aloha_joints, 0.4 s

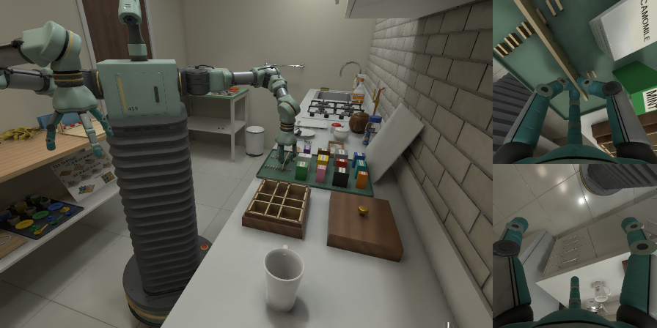R joints 104 32 -82 110 -117 125 126, 434 -121 283, 0 -1 -100, 1 100 -1, 142, tips 0 -82 146, 71 41 146, -71 41 146. L joints 86 110 -106 116 -122 84 39, 210 564 45, 0 -1 -100, 56 83 -1, 0, tips 0 11 146, 4 -4 145, -6 -4 144. Torso joints 463. Base. Camera 1149 115 533, -86 25 -44, 27 96 1
[1.498, 1.913, -1.858, 2.033, -2.132, 1.471, 0.685, 0.00, 0.000, 0.011, 0.146, 0.004, -0.004, 0.145, -0.006, -0.004, 0.144, 1.820, 0.558, -1.432, 1.912, -2.044, 2.185, 2.206, 1.00, 0.000, -0.082, 0.146, 0.071, 0.041, 0.146, -0.071, 0.041, 0.146, 0.463, 0.000, 0.000, 0.000]

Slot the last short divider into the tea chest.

[1.466, 1.922, -1.645, 2.060, -2.124, 1.679, 0.604, 0.19, 0.000, -0.014, 0.130, -0.023, 0.013, 0.120, 0.021, 0.013, 0.121, 1.822, 0.559, -1.432, 1.912, -2.044, 2.185, 2.205, 1.00, 0.000, -0.082, 0.146, 0.071, 0.041, 0.146, -0.071, 0.041, 0.146, 0.462, 0.000, 0.000, 0.000]
